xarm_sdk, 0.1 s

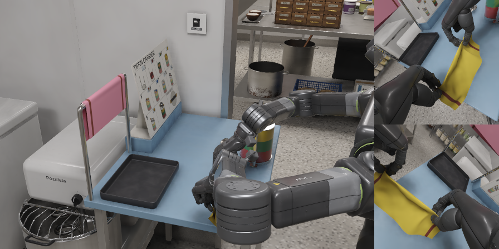R 453 6 898, -12 -3 -99, 92 36 -12, 0, tips 16 42 123, 23 55 125, 7 56 124, -10 43 56, -22 42 51. L 414 174 898, -13 -8 -99, -92 37 9, 0, tips 16 -44 122, 23 -57 125, 6 -54 124, -10 -43 56, -22 -42 51. Base. Camera 15 1025 1642, 45 -77 -45, -87 -50 0
right.set_servo_cartesian([452.6, 5.9, 897.6, -173.1, -0.9, 111.3])
right.set_gripper_position(0)
right.move_thumb(16.3, 41.7, 123.0)
right.move_index(23.4, 55.4, 125.1)
right.move_middle(6.8, 55.8, 124.2)
right.move_ring(-10.4, 43.0, 55.6)
right.move_little(-22.1, 42.0, 51.0)
left.set_servo_cartesian([413.7, 174.3, 897.9, 174.8, -6.9, -111.4])
left.set_gripper_position(0)
left.move_thumb(16.1, -44.4, 122.0)
left.move_index(23.0, -56.6, 125.0)
left.move_middle(5.6, -54.0, 123.6)
left.move_ring(-9.8, -42.7, 56.2)
left.move_little(-22.2, -42.3, 51.3)
base.move(0.0, 0.0, 0.0)

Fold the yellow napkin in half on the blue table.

right.set_servo_cartesian([462.3, 8.9, 889.5, -171.4, -1.1, 111.3])
right.move_thumb(17.1, 54.0, 118.2)
right.move_index(21.8, 48.0, 122.3)
right.move_middle(6.0, 50.3, 121.7)
right.move_ring(-10.2, 42.9, 55.6)
right.move_little(-21.7, 42.0, 51.0)
left.set_servo_cartesian([424.3, 176.2, 889.8, 173.5, -7.9, -111.2])
left.move_thumb(16.5, -53.7, 118.3)
left.move_index(21.8, -50.3, 122.5)
left.move_middle(5.5, -50.8, 121.7)
left.move_ring(-9.9, -42.9, 56.0)
left.move_little(-21.8, -42.1, 51.5)
